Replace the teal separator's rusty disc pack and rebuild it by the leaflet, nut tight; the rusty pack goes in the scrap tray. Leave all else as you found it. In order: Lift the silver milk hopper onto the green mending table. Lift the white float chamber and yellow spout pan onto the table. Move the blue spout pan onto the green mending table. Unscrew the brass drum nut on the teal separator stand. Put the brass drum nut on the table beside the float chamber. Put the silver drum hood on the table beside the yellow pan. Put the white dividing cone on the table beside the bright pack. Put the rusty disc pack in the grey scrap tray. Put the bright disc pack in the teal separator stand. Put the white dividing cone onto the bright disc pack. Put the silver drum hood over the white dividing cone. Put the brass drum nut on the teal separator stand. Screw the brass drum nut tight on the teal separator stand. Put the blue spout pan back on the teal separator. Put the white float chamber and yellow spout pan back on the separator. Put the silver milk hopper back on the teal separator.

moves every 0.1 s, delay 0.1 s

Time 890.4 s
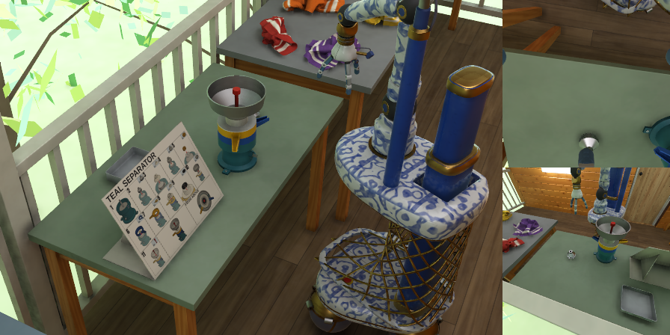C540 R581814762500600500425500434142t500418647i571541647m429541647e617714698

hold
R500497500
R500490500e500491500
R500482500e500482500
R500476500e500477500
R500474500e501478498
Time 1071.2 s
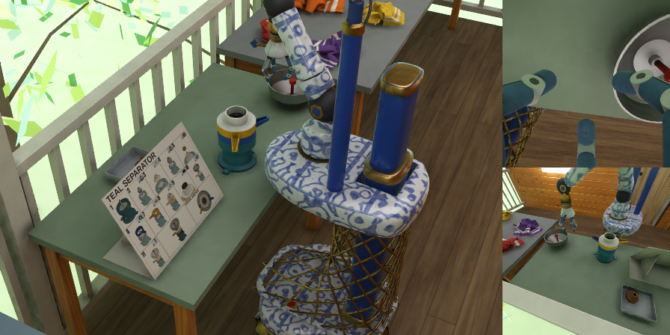C540 R526826787500600499575501567052t500461646i527516646m473516646e519720718

R524516543501500499500t500508499i493496498m507496498
R524517542t500501501i506503502m494503502
R523517541
R520515537
R515511528502499500500
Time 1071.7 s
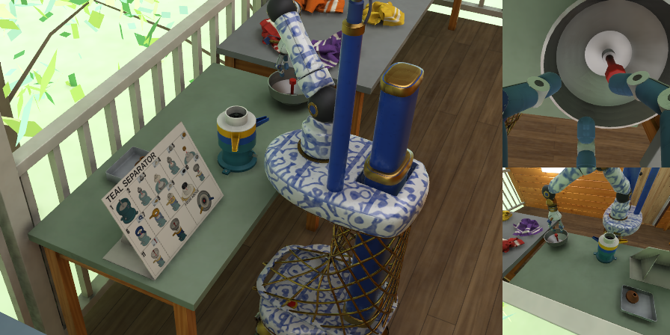C540 R539835809500600499575501566050t500466646i529516647m472516647e524735737

R509508519
R504504510
R501501503
hold
hold
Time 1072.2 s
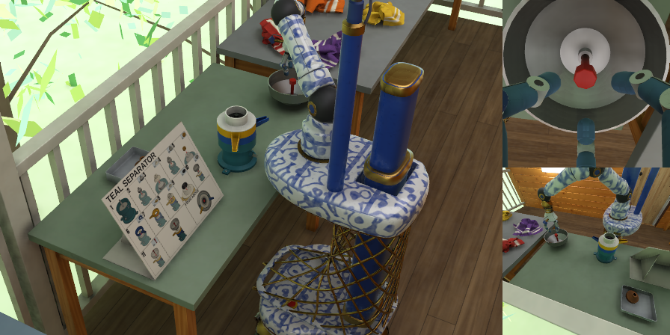C540 R541837814500600500574500567052t500466647i529517647m471517647e526739741

R501510500
R501522500
R501531500
R500534500
R500536500e496521510
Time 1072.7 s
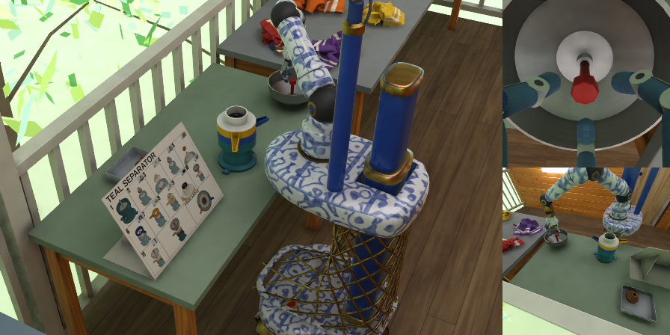C540 R542849814500600500574500567052t500466647i529517647m471517647e526745744

R500536500
R500532501
R500526501
R500520500
R501514500
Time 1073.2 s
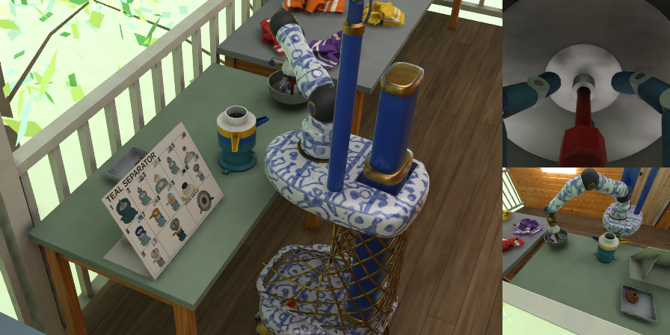C540 R542865814500600500574500567052t500466647i529517647m471517647e526755748

R500507500
hold
hold
hold
R500500499t500503500i497498500m503499500
R500500498t500508500i492496500m508496500
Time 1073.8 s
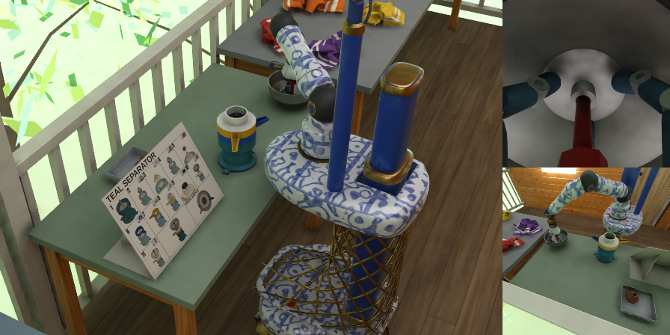C540 R542867814500600500574500567051t500466647i529517647m471516647e526756749

Rt500512500i489494500m511494500
Rt500512500i489494500m511494500
Rt500512500i489493500m511493500
Rt500504499i494497498m506497498
Rt500513494i482490490m517490490
